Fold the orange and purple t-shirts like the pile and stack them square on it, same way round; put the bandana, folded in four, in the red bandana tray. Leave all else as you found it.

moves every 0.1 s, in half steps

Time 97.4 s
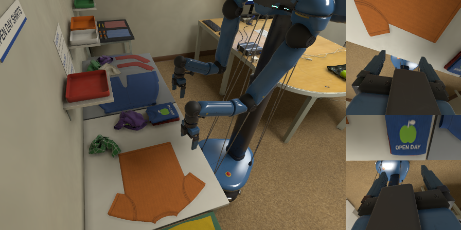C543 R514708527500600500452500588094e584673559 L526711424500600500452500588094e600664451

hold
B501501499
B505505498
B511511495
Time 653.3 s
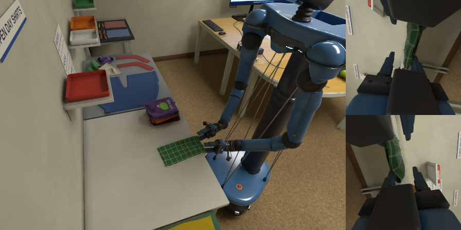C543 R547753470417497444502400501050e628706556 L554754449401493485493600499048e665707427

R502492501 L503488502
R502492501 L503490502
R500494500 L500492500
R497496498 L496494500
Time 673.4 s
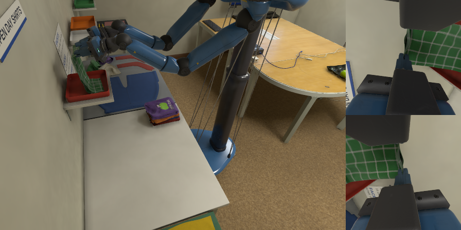C543 R381613493416525451478403489002e493633559 L388613473403525493525597503002e517633485

R474518492499500497500 L475518491501500498500
R474520492499500497500 L475518491502500497500
R477518492502500497500 L477518492
R477518492 L477518492501500498500
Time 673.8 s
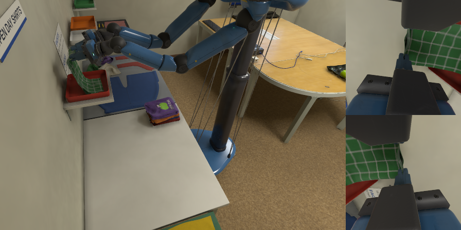C543 R375618491417527451476404489002e489629558 L382618471404527494527596504002e514628484

R477518492501500498500 L475518491501500498500
R477520492500500496500 L477520492500500496500
R476518493 L479520493500500496500
R480516495501500498500 L481516494
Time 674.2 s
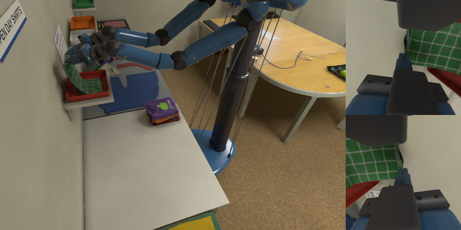C543 R370622489417529451474404488002e486624557 L377622469404529494529596505002e510623483

R486512497501500498500 L485512494501500498500
R494506499501500498500
R500500500 L500500500
hold
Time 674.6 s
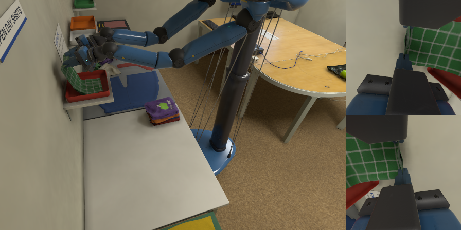C543 R368624489418530452473405488002e485621556 L374624468405530494529595505002e509620482

hold
hold
hold
L499500502
L497500501
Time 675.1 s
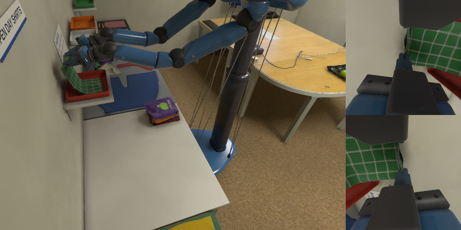C543 R368624489418530452473405488002e485621556 L374624468405530494529595505002e509620483

L499498502
hold
hold
hold
hold
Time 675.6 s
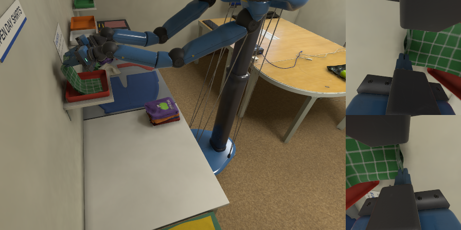C543 R368624489418530452473405488002e485621556 L374624469405530494529595505002e508620483

R498504499501500498500 L498504499501500498500
R497508498 L497510498500500496500
R494514499500500496500 L497512498500500496500
R494518499501500494500 L497516498501500494500
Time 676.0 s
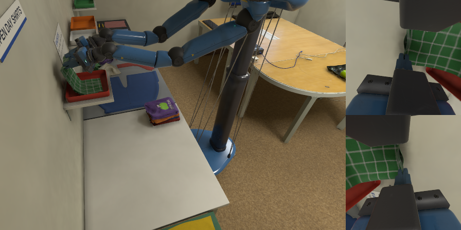C543 R367627489418532452470405487002e484620556 L373626468406532494532595506002e508618482

R496518500503498495500 L498518499503500495500
R497518501503498495500 L497520501503500495500
R499520502502500492500 L500520500502500492500
R500520500502500492500 L500518500502500492500
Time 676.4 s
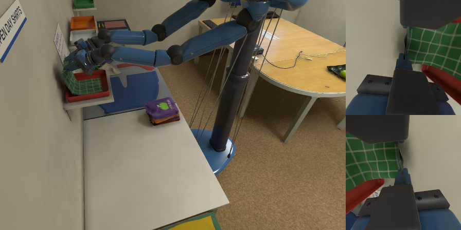C543 R366631489420537452466407485002e483617556 L373631468407537495537593507002e506616482

R501520498502500492500 L500520500502500492500
R501518498502500492500 L500520500502500492500
R503516499502500492500 L500516500502500492500
R502512501503500495500 L502512501
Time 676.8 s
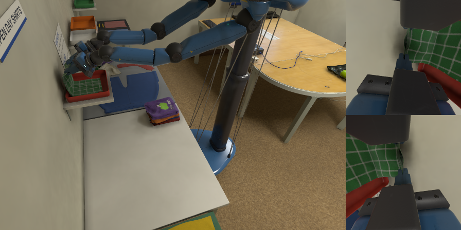C543 R366635488423542453461410484002e482614555 L373635468409542496542590509002e505613482

R500506500 L502506501502500497500
L502502501501500498500
hold
R502498501
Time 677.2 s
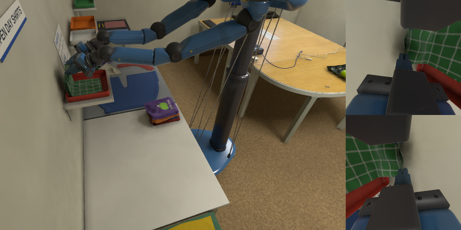C543 R366636488423543453460410483002e481614555 L373636468410543496543590509002e505612482

hold
hold
hold
R508502502500500496500 L508502502502500497500
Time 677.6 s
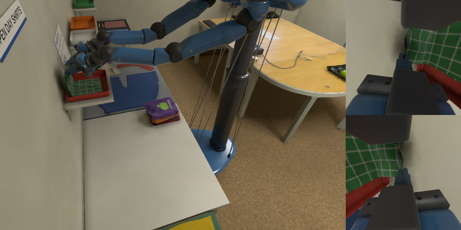C543 R366636489423543453460410483002e481614555 L373636468410543496543590509002e505612482

R517506507502500492500 L515506506502500492500
R525508509504500489500 L523510508503498490500
R529512509505500487500 L528510511504498489500
R529512509505500487500 L531514510505500487500
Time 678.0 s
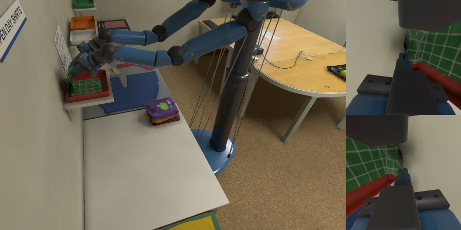C543 R371638490427551454452414481002e483618556 L378638470414550496550586512002e507617483

R528514511503500486500 L529514509503500486500
R526516510503500486500 L527516509502500488500
R527518509505500487500 L526516510504500489500
R527518509504500489500 L526520510505500487500
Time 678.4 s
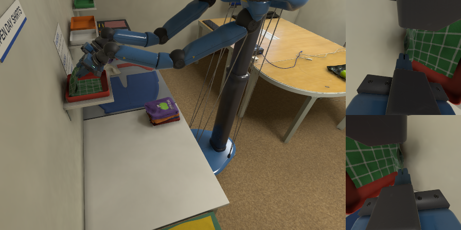C543 R377642492433559456444420478002e485622557 L384642472419559498558580515002e509622483

R527516509504500489500 L526518508504500489500
R527518509504500489500 L526518508504500489500
R526518508504500489500 L526520508504500489500
R523520508504500489500 L525520509504500489500
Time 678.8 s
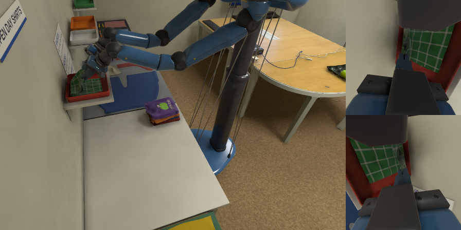C543 R383646494438566458437426476002e487625557 L390646474424565500564575517002e511625484

R523522508504498489500 L523520508504500489500
R521522507504498489500 L521520507503500490500
R518520508503500490500 L519520506503498490500
R517518507503500490500 L519520506503498490500
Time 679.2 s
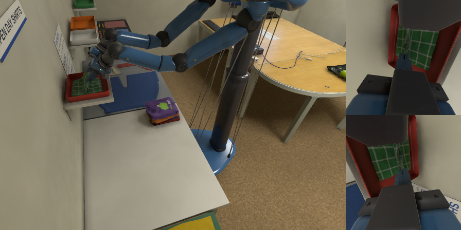C543 R387651496444572459432432474002e488627558 L394651475430571501570569519002e513627484

R519520506503500490500 L519520506503500490500
R518520505503500490500 L518522505503500490500
R518522505503500490500 L515522506503500490500
R515520506503500490500 L515522506503500490500
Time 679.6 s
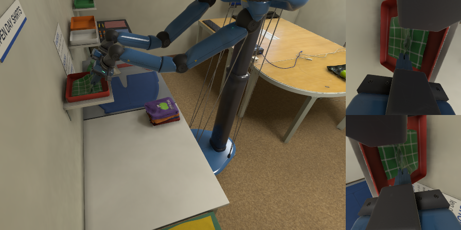C543 R391655497449577461427437472002e489628558 L398656476435576502575563521002e513628484

R513520505505500491500 L513520505505500491500
R511518504504498493500 L511518504504500493500
R511516501501498494500 L511516504501500494500
R510518503501500494500 L511516504501500494500
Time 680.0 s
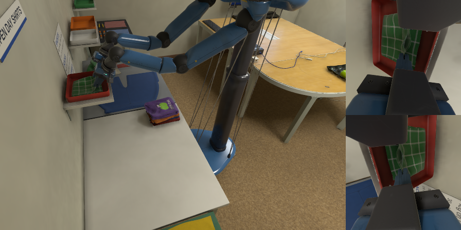C543 R393660497454580462424442470002e489629559 L400660477439579504578559522002e514629484

R510516503503500495500 L510516503504500493500
R508514502503500495500 L508516502503500495500
R505512503501500494500 L504510500502500497500
R503506502 L503506502
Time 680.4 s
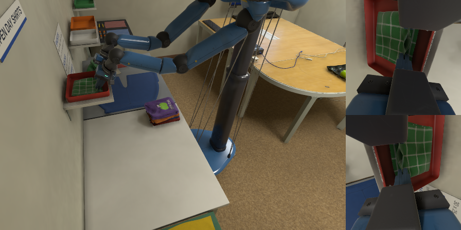C543 R395663498457582463422445470002e489629559 L401663478442581506580556523002e514629484

R502500501500500500500 L502502501
hold
hold
R500500500500500500514 L500500500500500500514
hold
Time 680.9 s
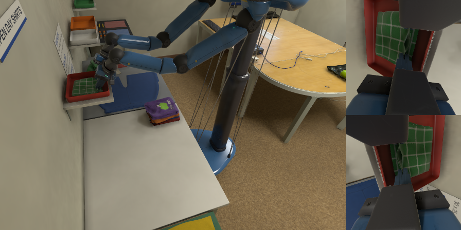C543 R395663498457582463422445470002e489629559 L402663478442581505580556523002e514629484

hold
hold
hold
hold
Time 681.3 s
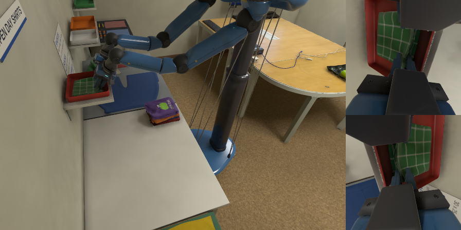C543 R395663498457582463422445470016e489629559 L401662478441581505580556523016e514629484

hold
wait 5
R502500501 L503504499499500497500
R503498502501500498500 L506502501500500496500
R503496502502500497500 L508500502501500494500
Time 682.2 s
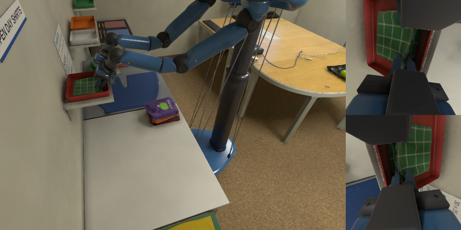C543 R396662498457583463422446469016e489629559 L402662478443582505581554523016e514629484

R504494500502500497500 L508496502503500495500
R506492501 L508494502502500497500
R510490503501500498500 L508490502
R511488504 L511486504
